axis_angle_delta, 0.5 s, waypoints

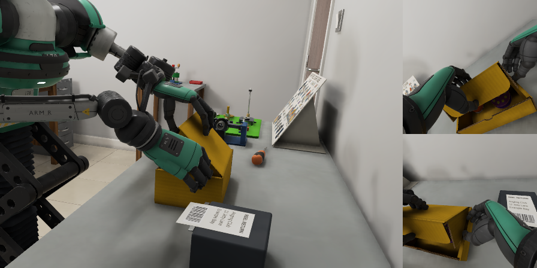R 550 -127 92, -3 69 -73, 100 -5 -9, 29, tips 15 25 124, 21 69 125, 4 69 126, -13 69 122, -28 71 109. L 517 -12 141, 32 1 -95, -95 -5 -32, 53, tips 15 -17 124, 21 -85 126, 4 -84 125, -12 -85 122, -28 -88 109. Base. Camera 714 -755 344, -22 94 -26, 97 24 8

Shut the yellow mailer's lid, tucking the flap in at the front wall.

right position: 0.0 -0.1 -0.8; rotation: -0.76 -0.49 -0.42 0.5; gripper: 3.1; thumb: -0.8 -0.2 0.0; index: 0.0 0.0 0.0; middle: 0.0 -0.1 0.0; ring: 0.0 -0.1 0.0; little: 0.0 0.0 0.0
left position: 0.3 0.1 -0.5; rotation: 0.09 -1.00 0.02 1.9; gripper: 5.1; thumb: 0.0 -0.1 0.0; index: 0.0 0.1 0.0; middle: 0.0 -0.1 0.0; ring: 0.0 0.0 0.0; little: 0.1 0.3 0.0
base: 0.0 0.0 0.0
